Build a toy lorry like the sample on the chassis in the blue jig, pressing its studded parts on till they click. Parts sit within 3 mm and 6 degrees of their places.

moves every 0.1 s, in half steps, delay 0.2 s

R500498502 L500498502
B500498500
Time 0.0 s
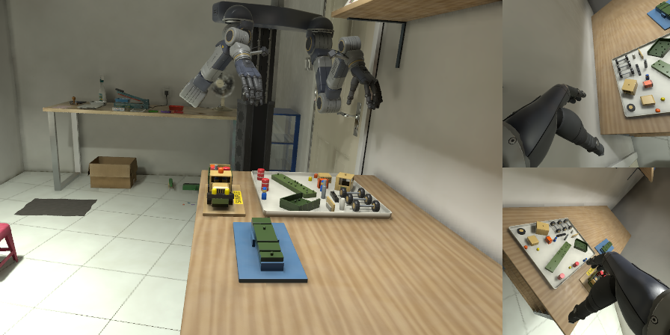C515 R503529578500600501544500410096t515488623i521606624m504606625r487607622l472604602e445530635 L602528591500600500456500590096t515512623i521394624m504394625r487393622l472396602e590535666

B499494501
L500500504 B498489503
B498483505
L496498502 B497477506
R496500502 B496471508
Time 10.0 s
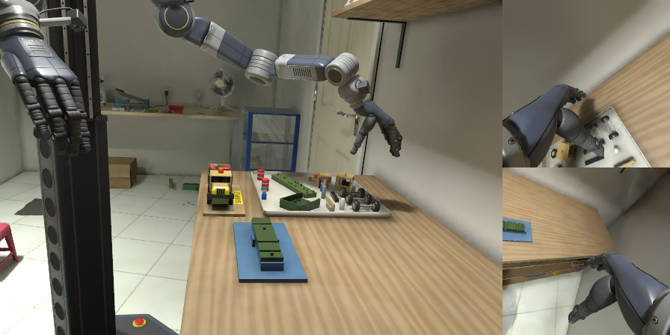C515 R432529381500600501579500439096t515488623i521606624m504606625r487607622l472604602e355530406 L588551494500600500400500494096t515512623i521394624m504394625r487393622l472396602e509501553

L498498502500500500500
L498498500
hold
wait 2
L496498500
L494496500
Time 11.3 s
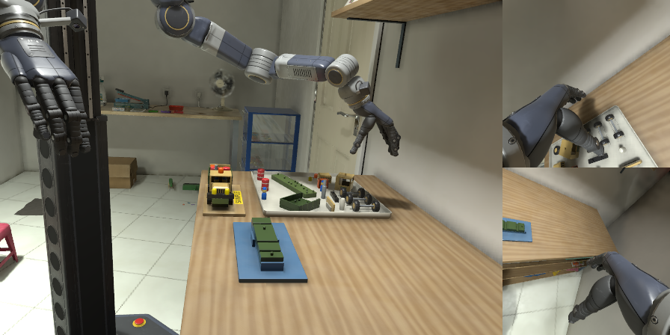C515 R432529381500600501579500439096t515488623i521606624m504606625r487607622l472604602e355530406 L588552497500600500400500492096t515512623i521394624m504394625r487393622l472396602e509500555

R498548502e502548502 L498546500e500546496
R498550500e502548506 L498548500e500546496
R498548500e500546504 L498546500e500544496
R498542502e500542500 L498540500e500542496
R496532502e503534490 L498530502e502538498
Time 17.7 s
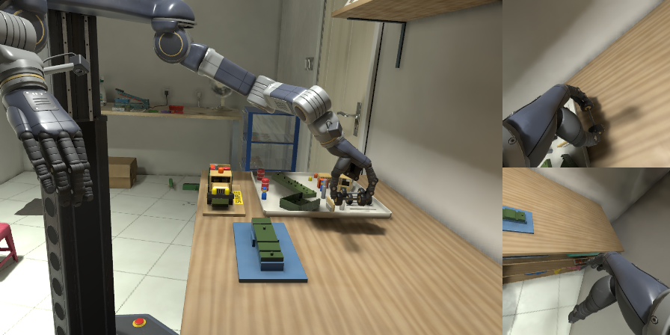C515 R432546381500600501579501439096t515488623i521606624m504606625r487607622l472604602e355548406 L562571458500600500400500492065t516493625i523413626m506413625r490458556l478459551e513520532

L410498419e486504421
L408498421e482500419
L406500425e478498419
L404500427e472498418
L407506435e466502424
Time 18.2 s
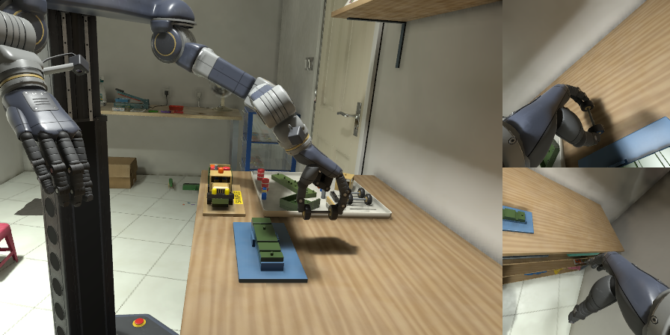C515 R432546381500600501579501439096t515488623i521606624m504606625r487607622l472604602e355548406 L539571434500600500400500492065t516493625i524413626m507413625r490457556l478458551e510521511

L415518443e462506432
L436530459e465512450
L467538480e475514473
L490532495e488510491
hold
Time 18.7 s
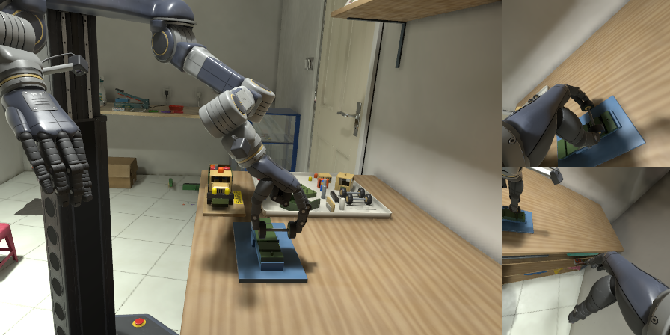C515 R432547381500600501579500439096t515488623i521606624m504606625r487607622l472604602e355548406 L516575417500600501400500492065t516493625i524413626m507413625r490457556l478458551e501522492

L500502504
hold
hold
hold
hold
L502498504
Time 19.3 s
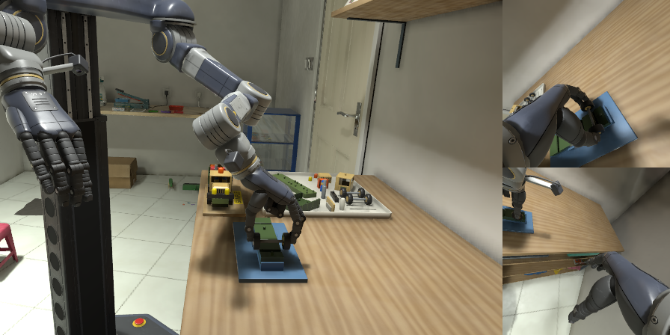C515 R432546381500600501579500439096t515488623i521606624m504606625r487607622l472604602e355548406 L514579416500600500400500492065t516493625i524413626m507413625r490457556l478458551e500524491

L504498506
hold
hold
L498500502
L498502502
L496512502
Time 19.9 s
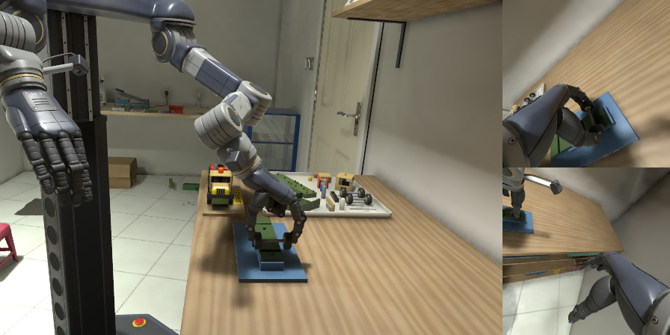C515 R432546381500600501579501439096t515488623i521606624m504606625r487607622l472604602e355548406 L515579416500600500400500492065t516493625i524413626m507413625r490457556l478458551e500524492

L494522502
L496524502
L500520502
L500512502
hold
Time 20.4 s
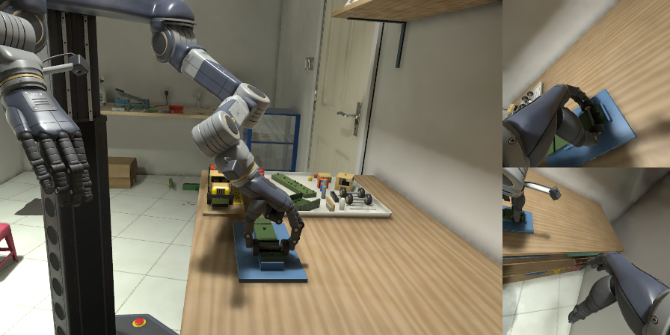C515 R432547381500600501579500439096t515488623i521606624m504606625r487607622l472604602e355548406 L514584416500600500400500492065t516493625i524413626m507413625r490457556l478458551e499525492

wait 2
Lt501489499i500506500m499506499
Lt499500500i500501500m500501500
Lt500501500i500498500m500498500
L500492504t500502500i500497500m500497500
L500472504t500503500i500496500m500496500
L506450506i500496500
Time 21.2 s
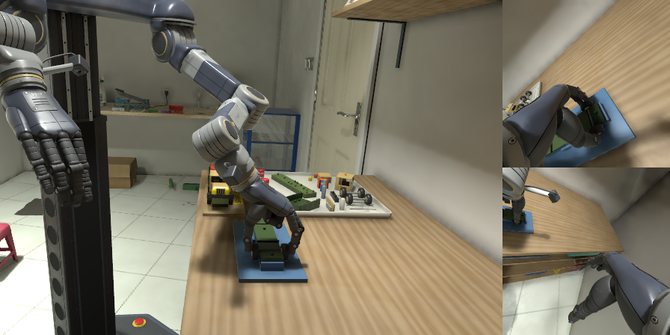C515 R432547381500600501579501439096t515488623i521606624m504606625r487607622l472604602e355548406 L514585416500600500400500492069t515496625i524411626m506411625r490457556l478458551e498526491

L531442526t500503500i500498500m500497500r500501502l500501501e529478524
L562446549r500504504l501502505e541478550
L584470571r500501505l500501504e542490570
L594492579i500499500r500501503l501502504e536500580
L596502585r500499505l500501504e528504584
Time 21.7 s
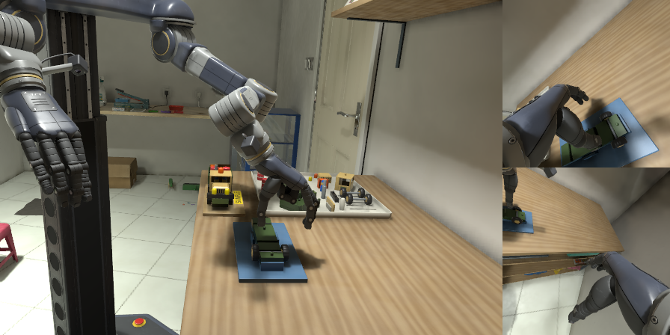C515 R432547381500600501579500439096t515488623i521606624m504606625r487607622l472604602e355548406 L523573423500600500400500492077t516499625i524407626m506407625r490459559l478460553e504522497

L592504587l501501504e520504585
L587504591l500499503e514502585
L583502594r500500502l500500502e510500583
L581502596l500500501e504500582
L579502598500498500500e500498578
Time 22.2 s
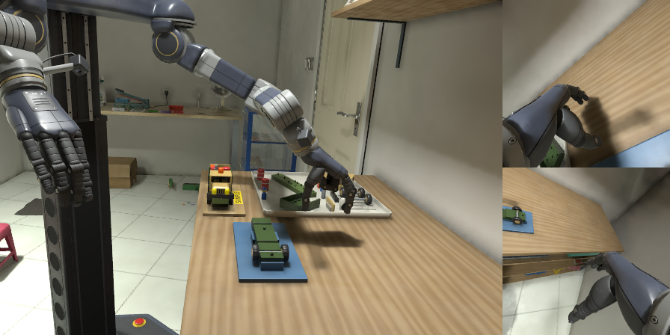C515 R432546381500600501579501439096t515488623i521606624m504606625r487607622l472604602e355548406 L548574447500600500400500492077t516499625i524407626m506407625r490459564l479461559e511522521

L573502602r500501501e494498576
L569502606e490498574
L566502608t499500500e486496571
L564502610e483496565
L558502611e481496561
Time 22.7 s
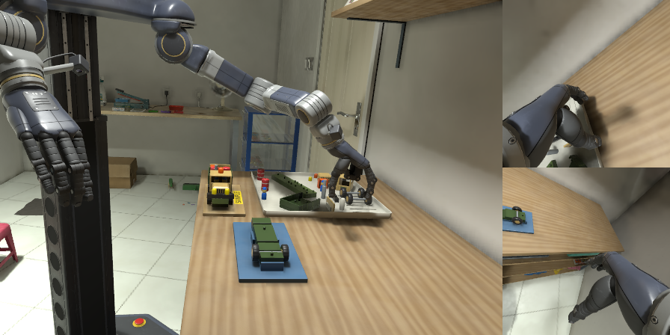C515 R432546381500600501579500439096t515488623i521606624m504606625r487607622l472604602e355548406 L569575475500600500400500491077t516499625i524407626m506407625r490460566l478461560e510522543

L552504611e479496559
L546508607e479498549
L541514596e480500539
L527526563
L510534531
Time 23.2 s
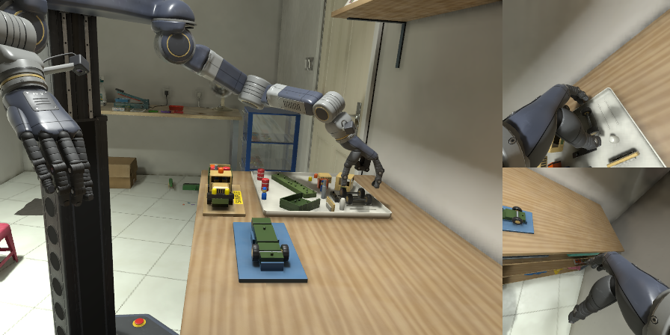C515 R432546381500600501579500439096t515488623i521606624m504606625r487607622l472604602e355548406 L584576504500600500400500491077t515499624i524407626m506407625r490460566l478461560e505521560

L500524508
L498506502500500498500
hold
hold
hold
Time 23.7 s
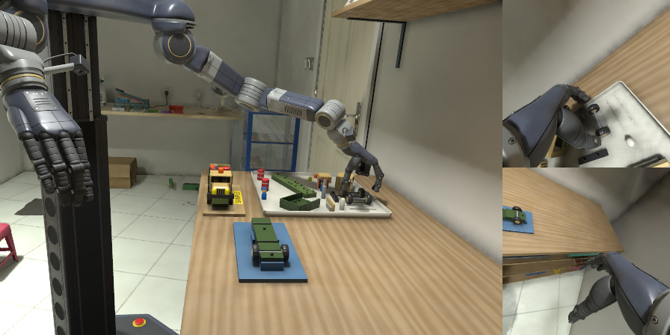C515 R432546381500600501579501439096t515488623i521606624m504606625r487607622l472604602e355548405 L587582511500600500400500491077t515499624i524407626m506407625r490460566l478461560e502523562

hold
L498498498
L496498496
hold
hold
hold
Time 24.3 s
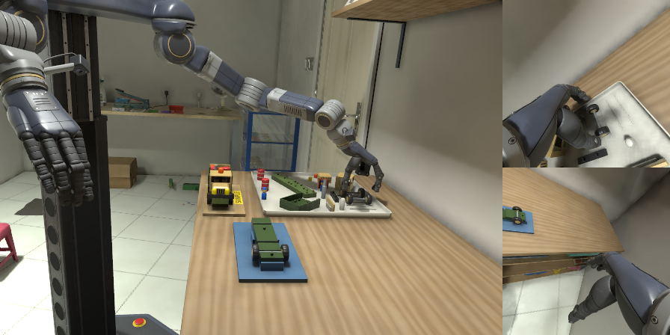C515 R432546381500600501579501439096t515488623i521606624m504606625r487607622l472604602e355548405 L587582510500600500400500491077t515499624i524407626m506407625r490460566l478461560e502523562

L498516500
L496534500500502500500
L496538500
L498530500
L498518500
hold
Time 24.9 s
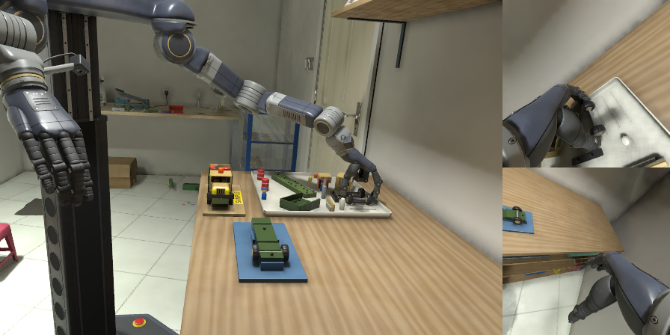C515 R432546381500600501579500439096t515488623i521606624m504606625r487607622l472604602e355548405 L586588510500600500400500492077t515499624i524407626m506407625r490460566l478461560e501526561

hold
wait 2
Lt500496500i499503500m500504500
Li499504500m500505500
Lt500496500i500504500m500505500
Lt500496500i500504500m500505500
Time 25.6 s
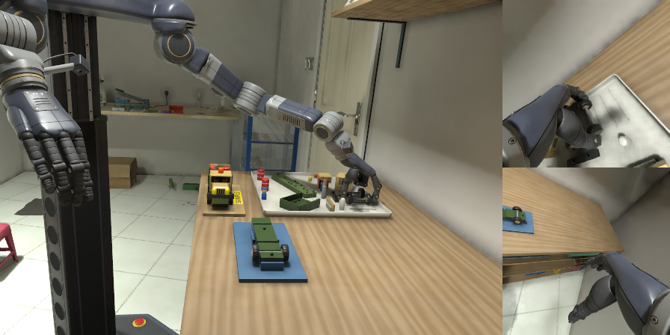C515 R432546381500600501579500439096t515488623i521606624m504606625r487607622l472604602e355548405 L586590510500600500400500492074t515498625i524408626m506408625r490460566l478461560e501527560

Lt500496500i500504500m500505500
Lt500501500i500504500m500500499
Lt500496500i500501500m500502500
Lt501486500i500504500m500505499r500500498l501499498
Lt501477499i499507500m500510499r500500497
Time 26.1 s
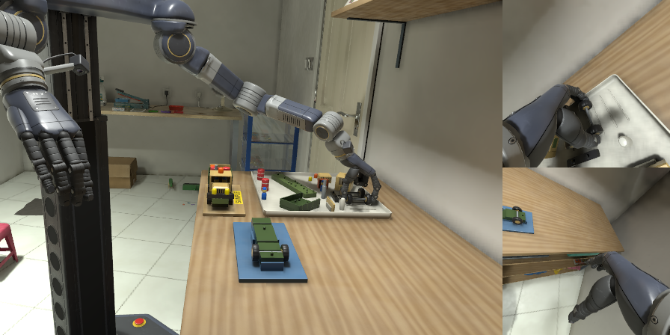C515 R432546381500600501579501439096t515488623i521606624m504606625r487607622l472604602e355548405 L586590510500600500400500492069t515497624i524413626m506412625r490460566l478461560e501527560

Lt501477499i499510500m500511499l501500497
L498494502t501477498i499512500m500513498r500500497l500500497
L498472502r500500497e508482506
L498446498l500500498
L489424481r500500497l501499498
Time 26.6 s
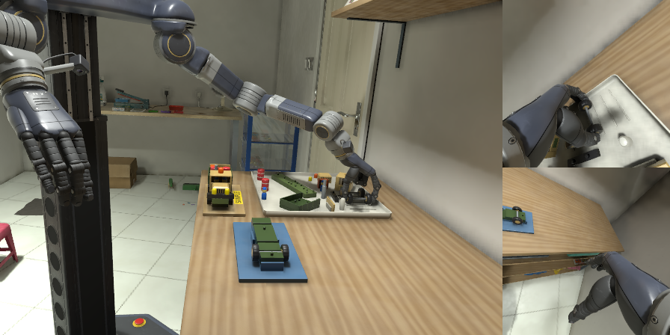C515 R432546381500600501579501439096t515488623i521606624m504606625r487607622l472604602e355548405 L586589510500600500400500492065t515493625i524413626m506413625r491460562l479461556e501527560

L476416459
L460442428r500500497l500499498e523480479
L445474401e526492457
L438492391e523504445
R498500500 L434496392r499499499l500499498e521506441
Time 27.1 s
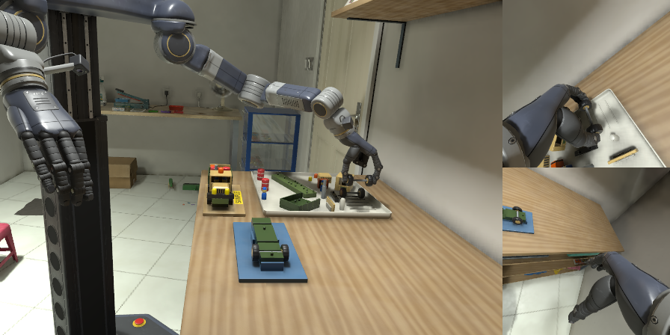C515 R432546381500600501579500439096t515488623i521606624m504606625r487607622l472604602e355548406 L580573498500600500400500492065t515493625i524413626m507413625r491460558l479459553e505521561

L427498398e519506437
L423498400e516506433
L421498404r500499499e514506429
L419496406e510506424
L415496407e506506420
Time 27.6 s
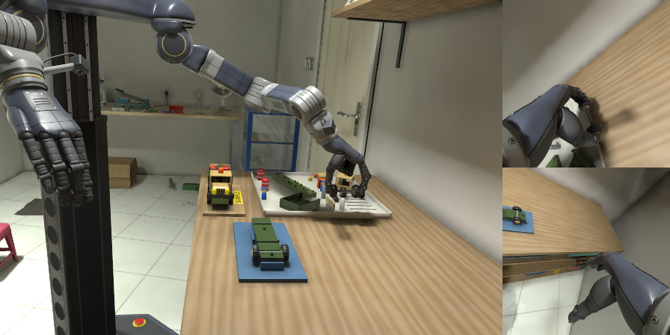C515 R432546381500600501579501439096t515488623i521606624m504606625r487607622l472604602e355548406 L562572469500600500400500492065t515493625i524413626m507413625r490459557l478458551e510522545

L413496411r500498499e500504418
L408498415e496504416
L404498419e490502415
L402498425e485502413
L402500429e478504415
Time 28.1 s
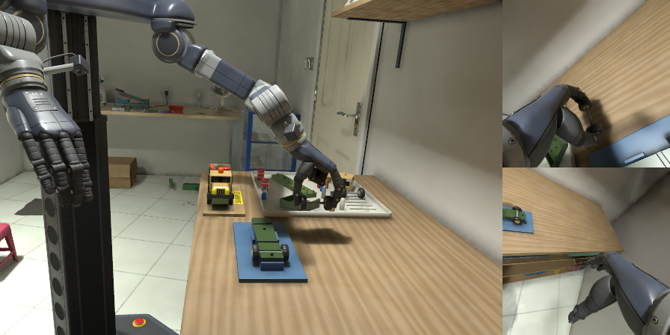C515 R432547381500600501579501439096t515488623i521606624m504606625r487607622l472604602e355548406 L538572444500600500400500492065t515493625i524413626m507413625r490457556l478458551e511523523

L409516437e472510422
L423532450e467514436
L453540472e474514463
L482540491
L498526502
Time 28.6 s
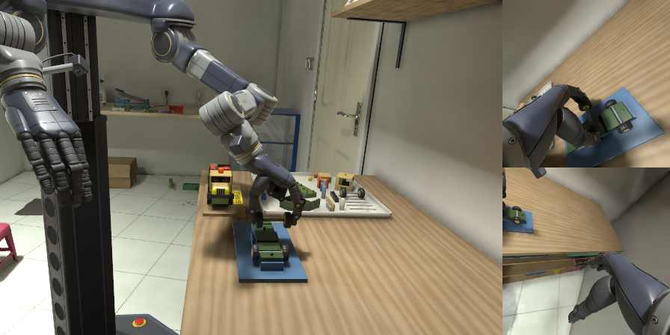C515 R432547381500600501579500439096t515488623i521606624m504606625r487607622l472604602e355548406 L514576427500600501400500492065t515493625i524413626m507413625r490457556l478458551e505525502

hold
L500500502
hold
hold
L500508502
L500518502
